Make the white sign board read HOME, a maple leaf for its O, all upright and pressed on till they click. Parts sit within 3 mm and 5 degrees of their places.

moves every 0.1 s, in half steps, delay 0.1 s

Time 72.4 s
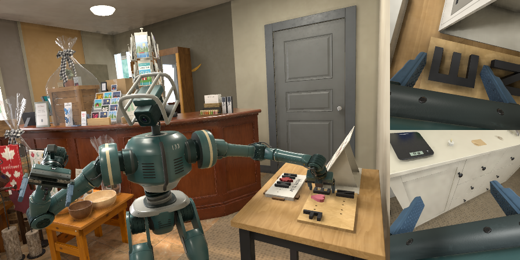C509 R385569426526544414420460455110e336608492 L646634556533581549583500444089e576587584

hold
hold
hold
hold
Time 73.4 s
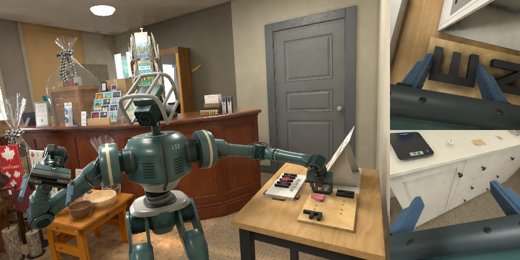C509 R386569426526544414420460455110e336608492 L647632556534581548582499443071e576587585

L489452504500528502500
L480462506500546500500
L476476507500560498500
L472488507500566498500
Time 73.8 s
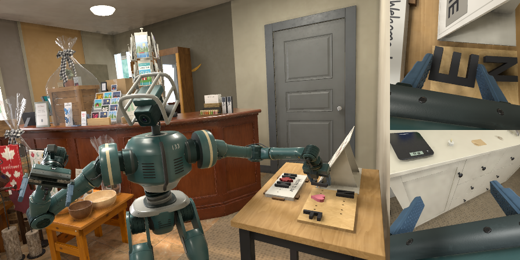C509 R386569426526544414420460456110e336608492 L643623557545581537564500424071e568594594

L471494504500568500500
L471498504498568500500
L469498504498568500500e434536542
L467500503500568500500e434540532
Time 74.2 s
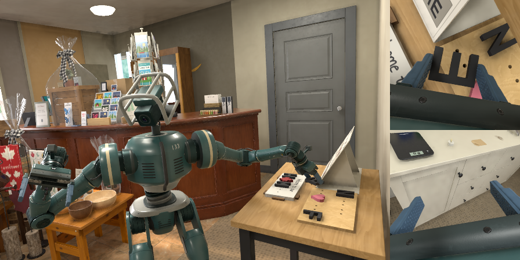C509 R385569426526544414420460456110e336608492 L637622558558581510519499402071e554602606

L467500501500568500500e439542520
L465500501500568500500e444538513
L463500503500568500500e452524515
L463500503500568500500e460512516
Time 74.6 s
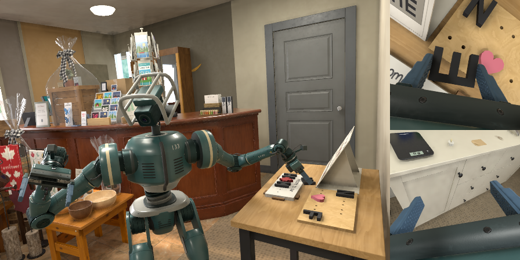C509 R385569426526544414420460456110e336608492 L629622559556581481469500405071e542610610

L462500505500568500500e471520502
L460498504498568500500e480518498
L458500506500568500500e489504504
L458500508500568500500
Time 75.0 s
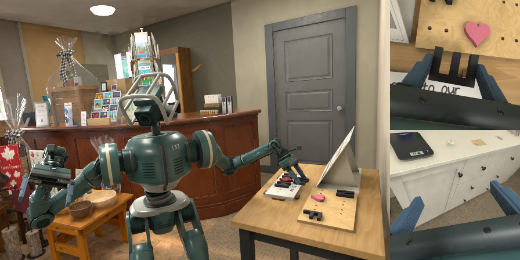C509 R386569426526544414420460455110e336608492 L621622560540581456426499432071e537612611

L457500510500568500500
L457498510500568500500
L455498509500568500500
L455498511500568500500
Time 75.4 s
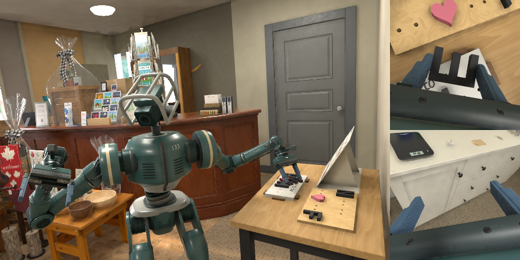C509 R385569426526544414420460455110e336608492 L611621562514581442403500477071e538609613

L456500514500568500500
L456500516500568500500e521470506
L456504516500566500500
L462510515500558500500
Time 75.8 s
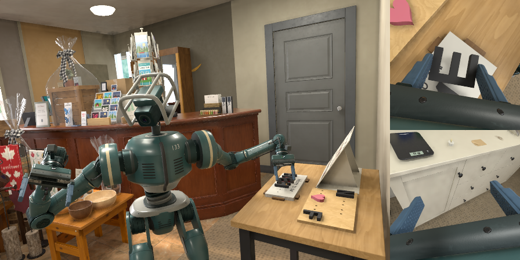C509 R386569426526544414420460455110e336608492 L603621564487581442402500521071e541604613

L471518512500548500500
L480526508500532500500
L489530504500516500500
L496522501
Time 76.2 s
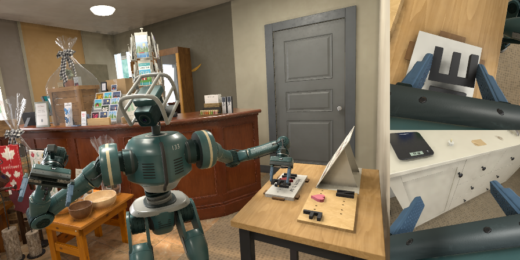C509 R386569426526544414420460455110e336608492 L596626567467581451417500555071e544602613

hold
hold
hold
L502504498500500498500
L501510496
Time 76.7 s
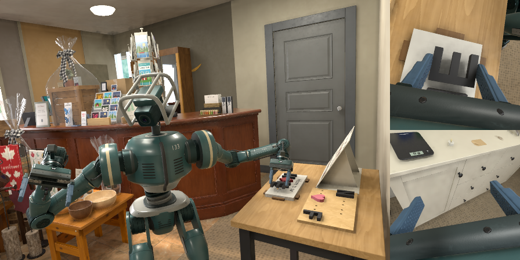C509 R385569426526544414420460455110e336608492 L596628567467581451417500556071e543603613

L500512498500500498500
L500512500
L500510500
L500508500
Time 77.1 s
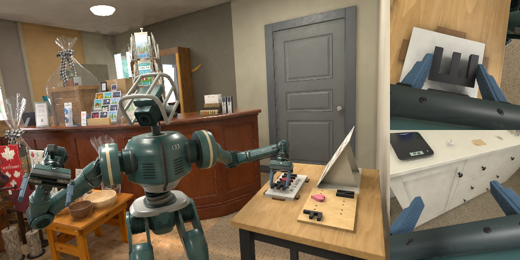C509 R385569426526544414420460455110e336608492 L596630567468581451417501556071e543604613

L500508500
L500508500
L500506500
hold
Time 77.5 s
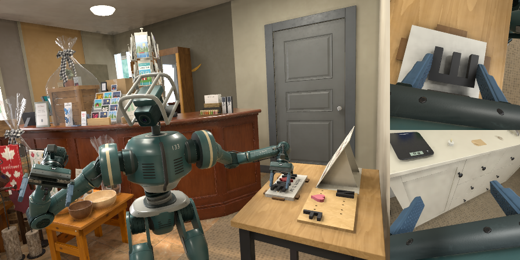C509 R385569426526544414420460455110e336608492 L596632567468581451417501556071e542604613

hold
hold
L500508500
L500514500
L500514500
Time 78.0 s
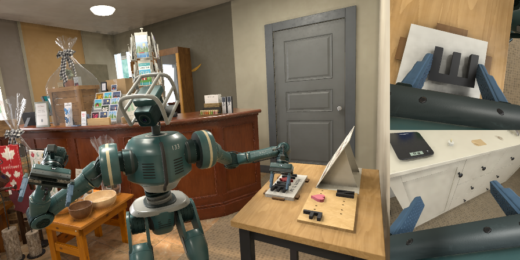C509 R385569426526544414420460455110e336608492 L596633567468581451417501556071e542605613

L502514500
hold
hold
L500506500
L500498500
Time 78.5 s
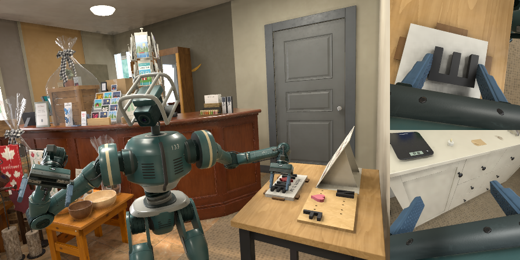C509 R385569426526544414420460455110e336608492 L596633567468581451417501556071e542604613

L502496500
L502494500
hold
hold
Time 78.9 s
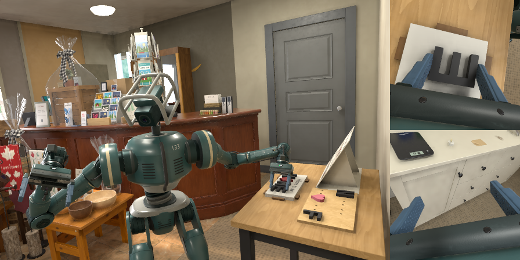C509 R386569426526544414420460456110e336608492 L596633567468581451417501556071e542604613

hold
L500500500
L500504500500500498514
L500504500500500500507
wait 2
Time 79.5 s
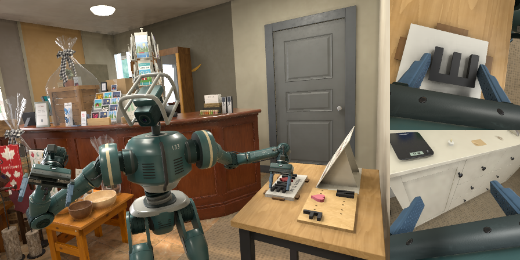C509 R385569426526544414420460456110e336608492 L596633566468581451417501556078e542605613

L500498500
L500486500
L500470500500500500532
L500452500500494500500
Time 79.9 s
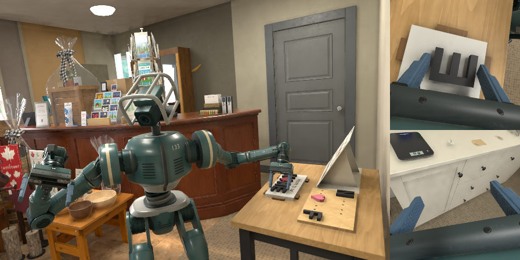C509 R386569426526544414420460455110e336608492 L596630567468581451417501556079e543604613

L500440500500486500500
L500436500498468500500
L500438500494450501500
L500442502491442502500
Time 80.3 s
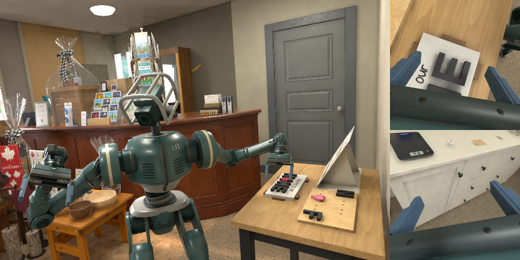C509 R386569426526544414420460456110e336608492 L596617567480580443406502535110e539603615

L502444502493440503500
L502446502493440503500
L499448504494442501500
L501454504494448501500
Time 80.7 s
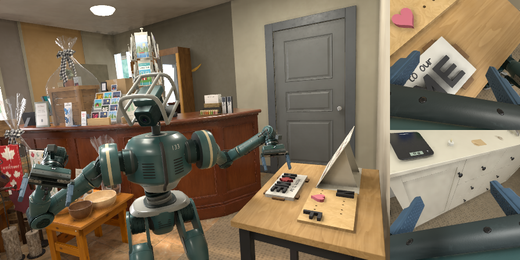C509 R385569426526544414420460456110e336608492 L596605567507577436400502491110e531604618

L501462504494456501500e479508502
L501472504496468501500
L502480502496478501500
L502490502498488502500
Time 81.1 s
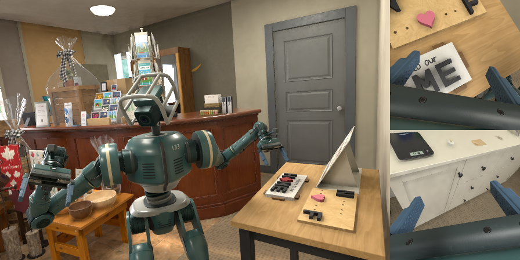C509 R385569426526544414420460456110e336608492 L596598568523574437406500466110e527605619

hold
L500500500
hold
hold
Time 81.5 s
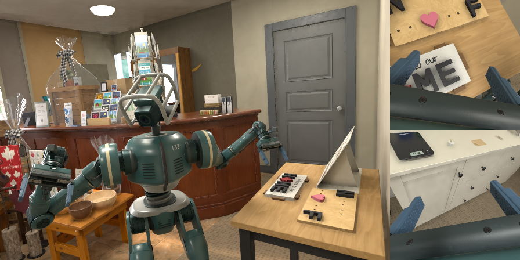C509 R385569426526544414420460455110e336608492 L596598568524574437407500464110e527605619

hold
hold
hold
hold
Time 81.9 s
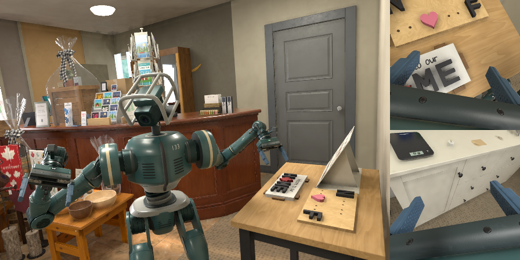C509 R385569426526544414420460455110e336608492 L596598568524574437407500464110e527605619

hold
hold
hold
hold
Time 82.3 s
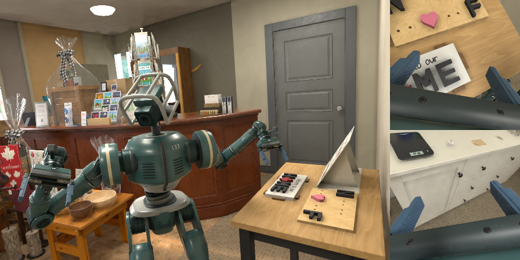C509 R385569426526544414420460455110e336608492 L596598568523574437407500464110e527605619

done
